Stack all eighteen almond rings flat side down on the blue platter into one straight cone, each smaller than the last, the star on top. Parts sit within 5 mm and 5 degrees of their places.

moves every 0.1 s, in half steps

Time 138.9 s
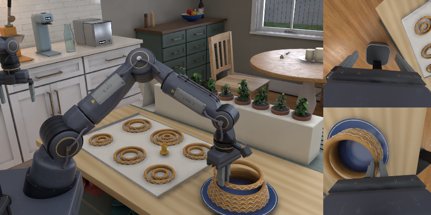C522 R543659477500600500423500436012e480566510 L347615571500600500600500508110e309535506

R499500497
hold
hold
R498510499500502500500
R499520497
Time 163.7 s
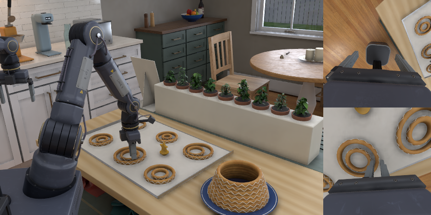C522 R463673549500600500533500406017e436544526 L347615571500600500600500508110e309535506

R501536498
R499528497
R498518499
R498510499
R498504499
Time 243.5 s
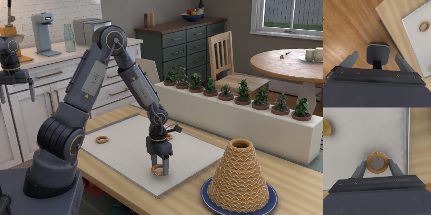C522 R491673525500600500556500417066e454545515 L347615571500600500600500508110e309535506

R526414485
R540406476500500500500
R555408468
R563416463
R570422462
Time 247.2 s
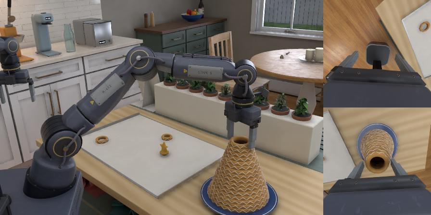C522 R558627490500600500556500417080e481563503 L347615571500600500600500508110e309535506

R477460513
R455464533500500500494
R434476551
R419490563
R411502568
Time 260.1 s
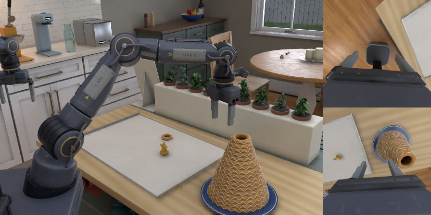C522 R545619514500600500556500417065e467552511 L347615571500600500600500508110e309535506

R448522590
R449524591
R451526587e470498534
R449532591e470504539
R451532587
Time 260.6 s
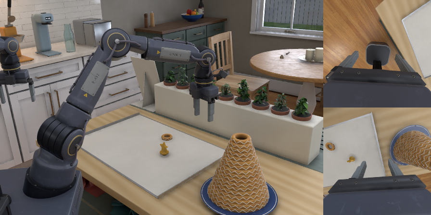C522 R532627539500600500556500417065e458550520 L347615571500600500600500508110e309535506

R450534589
R451534587
R449538586
R451540587
R452540586
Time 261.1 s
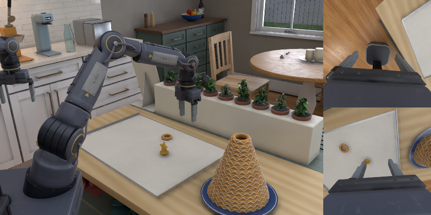C522 R519637563500600500556500417065e453554530 L347615571500600500600500508110e309535506

R453542584
R453544584e480538550
R455548580
R456552578
R457554577
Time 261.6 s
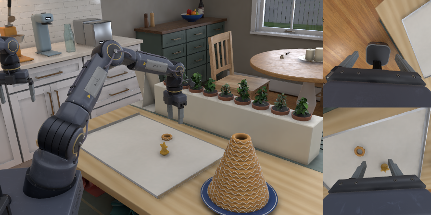C522 R507651587500600500556500417065e448565543 L347615571500600500600500508110e309534506

R461556570
R464560563
R473556547
R480550533
R489538517
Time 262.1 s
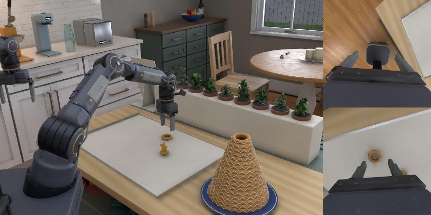C522 R499667602500600500556500417065e447578552 L347615571500600500600500508110e309534505

R494528506
R497514501
R498506499
hold
hold
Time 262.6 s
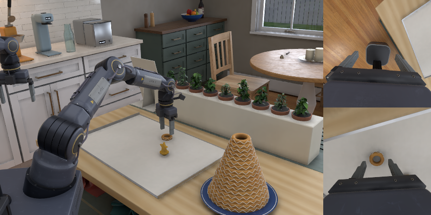C522 R499671603500600500556500417065e447581553 L347615571500600500600500508110e309534505

hold
R496514498
R496528498
R496532498
R498526499
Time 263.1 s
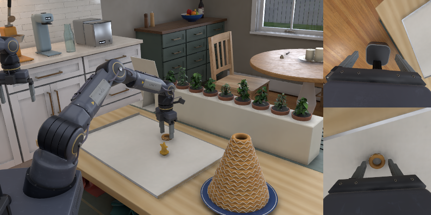C522 R498677603500600500556500417065e447584554 L347615571500600500600500508110e309534506

R497518496
R499510497
R498504499
hold
hold
R499498497500500500460
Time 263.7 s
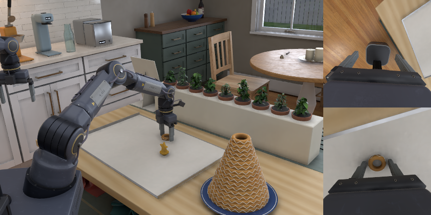C522 R498680603500600500556500417065e448585554 L347615571500600500600500508110e309534505

R499498497500500500460
R498498499501500498460
R498496499
R499496497500500500460
R499498497500500500490
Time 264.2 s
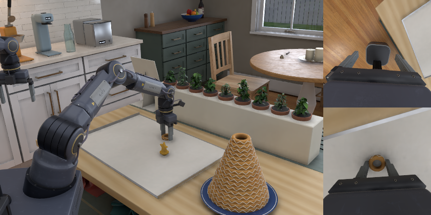C522 R498680603500600500556500417049e448585554 L347615571500600500600500508110e309534505

R499498497500500500490
R496496498500500500490
hold
hold
R499498497
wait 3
R498480499
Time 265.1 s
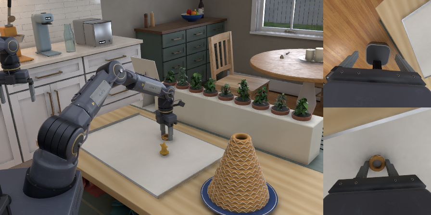C522 R498679603500600500556500417049e448585554 L347615571500600500600500508110e309534505

R499460497e492484498
R503442490e490472493
R507432479
R518422462
R527418444
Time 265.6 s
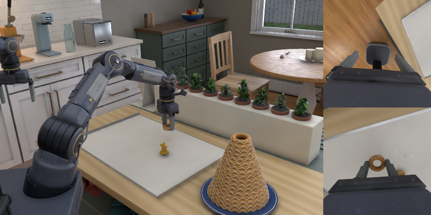C522 R501662597500600500556500417049e446575550 L347615571500600500600500508110e309535505

R535420430
R537428422
R540436417
R542440416
R544442413
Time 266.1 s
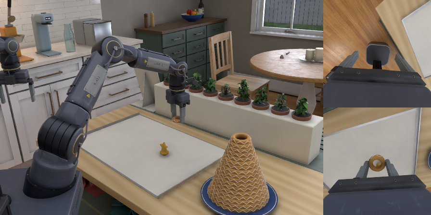C522 R512645576500600500556500417049e450560538 L347615571500600500600500508110e309535506

R543446412e514468460
R544450408e514472460
R546452409e519476460
R547454407e522480459
R547456407e521484461
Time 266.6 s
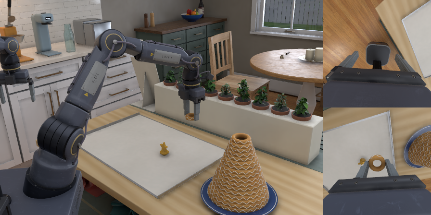C522 R525632552500600500556500417049e454552526 L347615571500600500600500508110e309535506

R545458406
R545460411
R547462407
R547464407
R547466403
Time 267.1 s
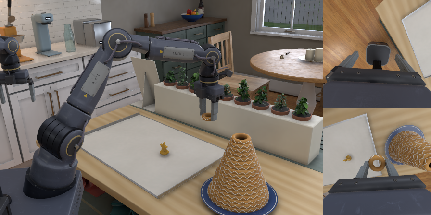C522 R538622527500600500556500417049e461550516 L347615571500600500600500508110e309535506

R546468405
R547470403
R548472406
R547478407
R542484413
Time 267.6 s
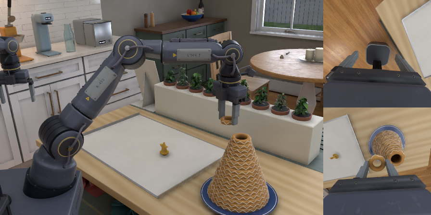C522 R551615502500600500556500417049e472554508 L347615571500600500600500508110e309535506

R536490424
R529496441
R521502457
R513508471
R504506484
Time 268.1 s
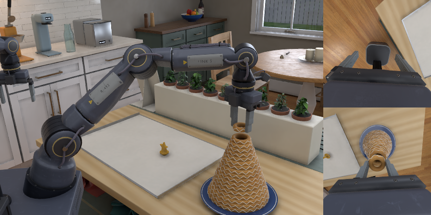C522 R558616490500600500556500417049e480561501 L347615571500600500600500508110e309535506

R499504493
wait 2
R498498499
hold
R498500499
R498510499e502508508
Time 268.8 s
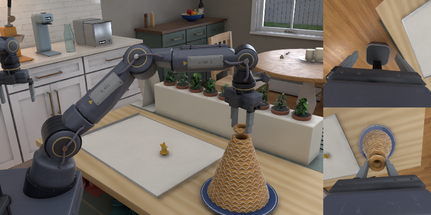C522 R558617489500600500556500417049e480561501 L347615571500600500600500507110e309535506

R498520499e503508511
R498522499
R497516496
R497510496
R496506498500500500513
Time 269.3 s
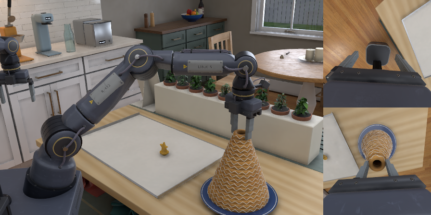C522 R558622489500600500556500417049e481562503 L347615571500600500600500508110e309535506

R498502499
hold
hold
hold
hold
R496482498
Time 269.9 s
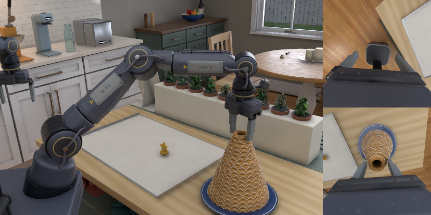C522 R558622490500600500556500417062e481562503 L347615571500600500600500508110e309535506

R496464500
R484458514501508498500
R470460531499518497468
R455476551499528497500
R446494564500536496500
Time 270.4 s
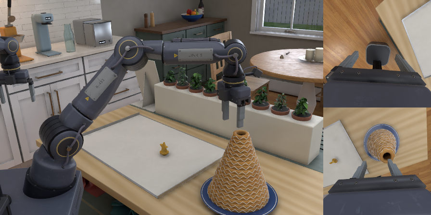C522 R551614498502600500542499409062e473555506 L347615571500600500600500508110e309535506

R441508568500538496500
R438514569500538496500
R439520567500538496500e440468523
R438524569500538496500e444476524
R437528571500538496500
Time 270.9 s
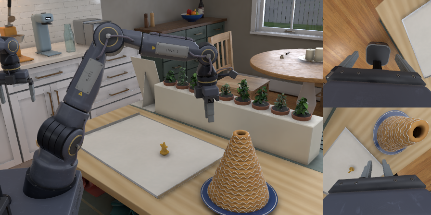C522 R535619518507600498507497400030e456544512 L347615571500600500600500508110e309535506

R439530567500538496500
R439532567500538496500
R438534569498538495500
R438538569498540495500
R437542571500540496500
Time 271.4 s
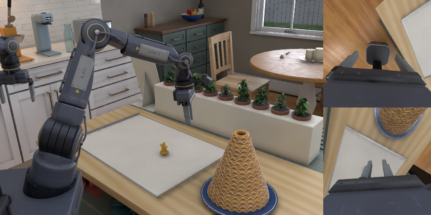C522 R518629537510599494471497404030e443543520 L347615571500600500600500508110e309535506

R441544568500538496500
R438548569500538496500e453528563
R439552567500538496500e452536565
R439558567500538496500e452542565
R446560559500534496500
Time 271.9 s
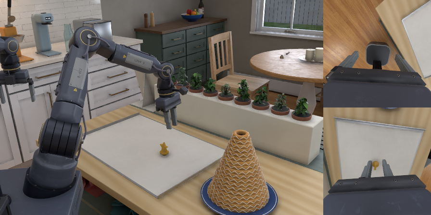C522 R503644556512599489439498421030e431551537 L347615571500600500600500508110e309535506

R451562553502530496500
R462558541502524496500
R472552528501516498500
R483542516501508498500
R492530507500504500500
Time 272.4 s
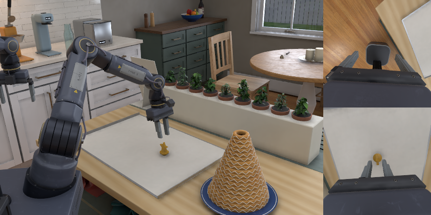C522 R495659565512598487427500432030e425561547 L347615571500600500600500508110e309535505

R497516501500502500500
R498506499
R498500499
hold
hold
R499510497500502500500
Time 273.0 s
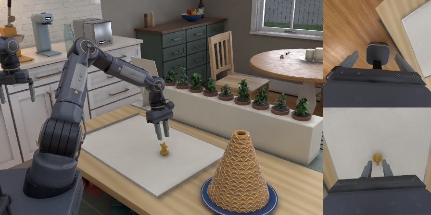C522 R495660565512598487426500432030e425562548 L347615571500600500600500508110e309535506

R500524496
R499538497500502500500
R499544497
R499540497
R499530497
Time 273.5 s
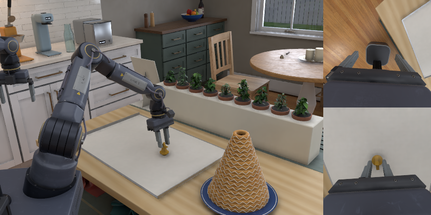C522 R495670565512598487425500433030e428568551 L347615571500600500600500508110e309535506

R498520499
R498512499
hold
hold
R499498497500500500470
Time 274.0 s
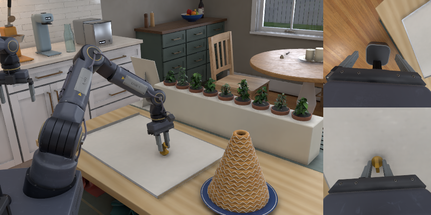C522 R495674565512598487425500433030e428569552 L347615571500600500600500508110e309535506

hold
R498498499
hold
hold
hold
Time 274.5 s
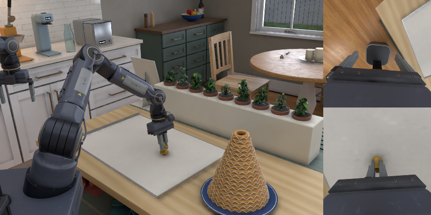C522 R495674565512598487425500433010e428569552 L347615571500600500600500508110e309535506

hold
hold
R499480497
R499460497
R501442494
R507430488e489466478
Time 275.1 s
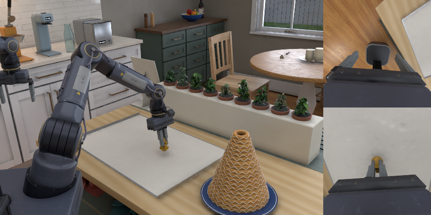C522 R495667565512598487425500433010e427565550 L347615571500600500600500508110e309535506

R519418474e496462473
R530408461e504456466
R541408449e514456460
R546416443e522462459
R552424437500500500500e527468462
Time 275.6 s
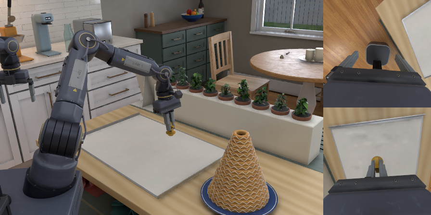C522 R504644554511599487425500433010e429554540 L347615571500600500600500508110e309535506

R555428432
R556434428
R559438427
R559440427
R560446426
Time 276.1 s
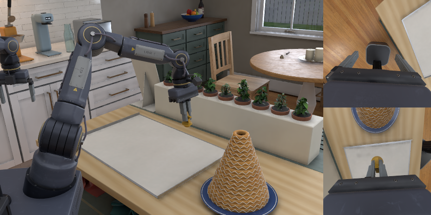C522 R520627536511599487425500433010e439547529 L347615571500600500600500508110e309535506

R561448424
R562450422
R562454422
R565458421
R565462421
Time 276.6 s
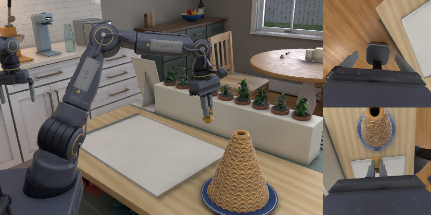C522 R537614515511599487425500433010e453547521 L347615571500600500600500508110e309535506

R564464418
R562468422
R558476425
R551484434
R542494447
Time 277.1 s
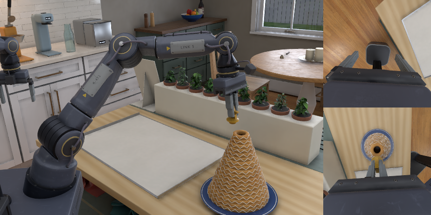C522 R554607495511599487425500433010e470555512 L347615571500600500600500508110e309535506

R529502463
R516508474
R507508488
R501504494
hold
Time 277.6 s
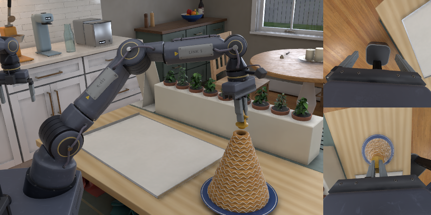C522 R559609490512598487425500433010e475558510 L347615571500600500600500508110e309535506

hold
R498498499
Re503506506
hold
hold
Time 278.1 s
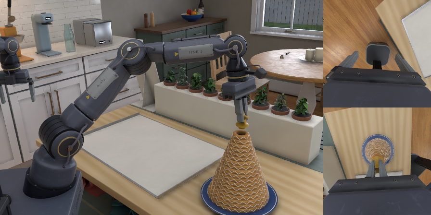C522 R559609490511598487425500433010e475559510 L347615571500600500600500507110e309534506

R495510497
R495522497
R496522498
R499516497
R499512497
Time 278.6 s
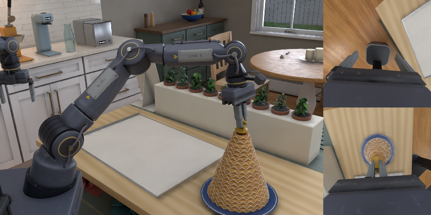C522 R558614489511598487425500433010e475559512 L347615571500600500600500508110e309534506

R497510496
R496508498
R498504499500500500520
hold
hold
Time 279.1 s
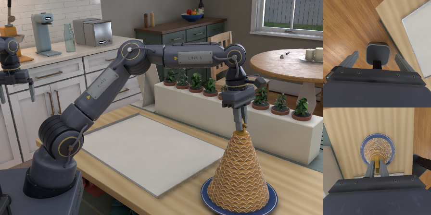C522 R558616490511598487425500433022e475560512 L347615571500600500600500508110e309534506

R497498496
hold
hold
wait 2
R498470499
R496440498
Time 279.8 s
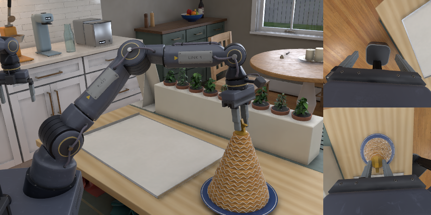C522 R558614490511598487425500433030e475559512 L347615571500600500600500508110e309534506

R491428495
R480432496
R455434494
R430440495
R412460491
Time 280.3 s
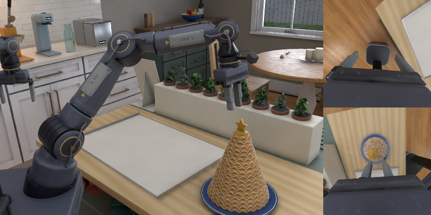C522 R550596489512598487425500433030e466550509 L347615571500600500600500508110e309534506

R406484489e400420454
R417502490e410426414
R428512491e431442370
R434520492e455466333
R443524492e477492347
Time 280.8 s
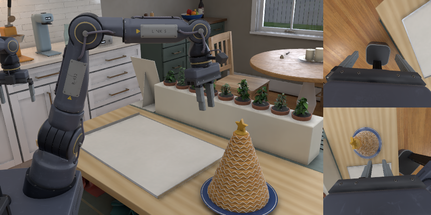C522 R529597487511599487426500433030e445533480 L347615571500600500600500508110e309535506

R451524494
R465524497
R479522498
R490514497
R495506497
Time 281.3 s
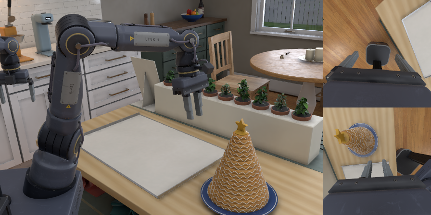C522 R521603487512598487425500433030e442533465 L347615571500600500600500508110e309535506

hold
hold
hold
hold
hold
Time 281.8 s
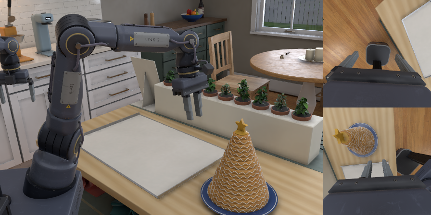C522 R521603487511598487425500433030e442533465 L347615571500600500600500508110e309535506

hold
hold
hold
hold
hold
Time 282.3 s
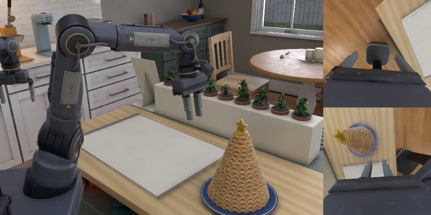C522 R521603487511598487425500433030e442533465 L347615571500600500600500508110e309535506

done
